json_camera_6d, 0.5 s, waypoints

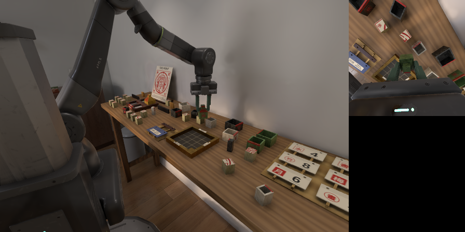R 133 -37 758, 5 91 41, 100 -6 0, 38. Base. Camera 396, -6 -91 -41
{"arm": {"position": [0.133, -0.037, 0.758], "rotation": [-0.024, -0.410, 0.912, 0.998, -0.058, 0.000], "gripper": 0.038}, "base": [0.000, 0.000, 0.000]}

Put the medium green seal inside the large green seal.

{"arm": {"position": [0.261, 0.001, 0.657], "rotation": [0.504, -0.377, 0.777, 0.862, 0.164, -0.479], "gripper": 0.000}, "base": [0.000, 0.000, 0.000]}
